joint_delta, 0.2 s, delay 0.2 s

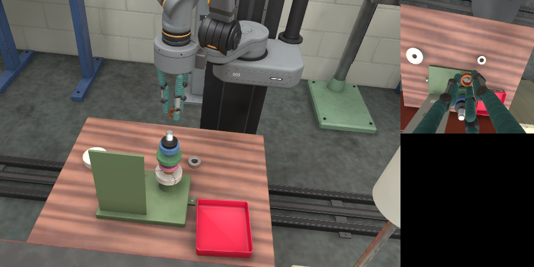R joints 37 -15 3 118 -19 70 -93, 433 -195 933, 0 0 -100, -78 62 0, 26. Torso joints 654. Base. Camera 1136 -118 1499, -74 0 -67, -7 99 8

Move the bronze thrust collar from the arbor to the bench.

R498511608649591196581493 B500500500
